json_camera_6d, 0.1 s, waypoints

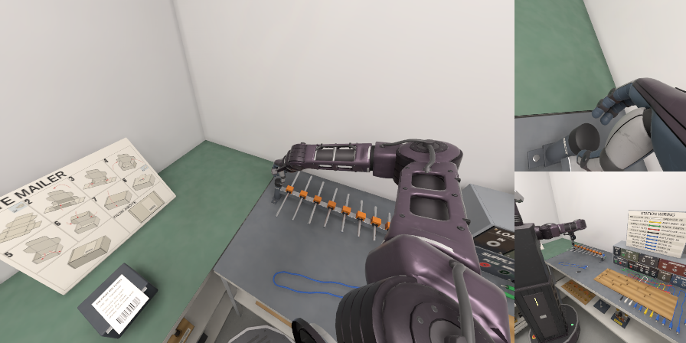R 87 27 689, 0 74 67, -29 -64 71, 39, tips 13 13 104, 20 65 105, 6 65 105, -9 34 54, -19 34 48. Base. Head -28 42. Camera 1455, 0 -74 -67
{"arm": {"position": [0.087, 0.027, 0.689], "rotation": [-0.957, 0.196, -0.214, -0.290, -0.643, 0.709], "gripper": 0.039, "thumb": [0.013, 0.013, 0.104], "index": [0.020, 0.065, 0.105], "middle": [0.006, 0.065, 0.105], "ring": [-0.009, 0.034, 0.054], "little": [-0.019, 0.034, 0.048]}, "base": [0.000, 0.000, 0.000], "head": [-0.490, 0.734]}

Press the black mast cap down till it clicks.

{"arm": {"position": [0.087, 0.026, 0.690], "rotation": [-0.958, 0.192, -0.213, -0.286, -0.640, 0.713], "gripper": 0.036, "thumb": [0.013, 0.016, 0.104], "index": [0.020, 0.062, 0.105], "middle": [0.006, 0.063, 0.105], "ring": [-0.009, 0.034, 0.053], "little": [-0.018, 0.034, 0.048]}, "base": [0.001, 0.000, 0.001], "head": [-0.487, 0.734]}
